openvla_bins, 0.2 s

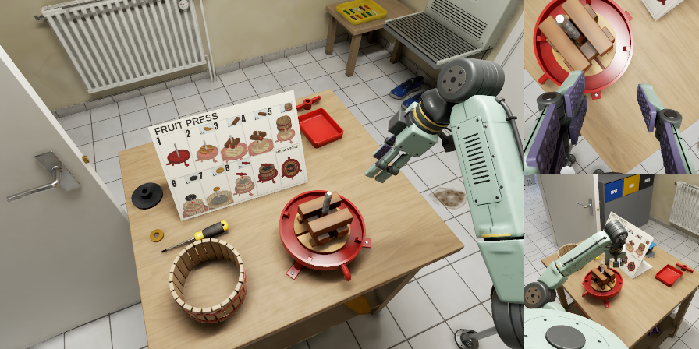R 260 -26 707, -28 50 82, 30 -77 57, 51. Base. Camera 857, -4 -60 -80

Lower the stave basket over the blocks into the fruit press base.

128 128 128 128 128 128 107 130 132 128
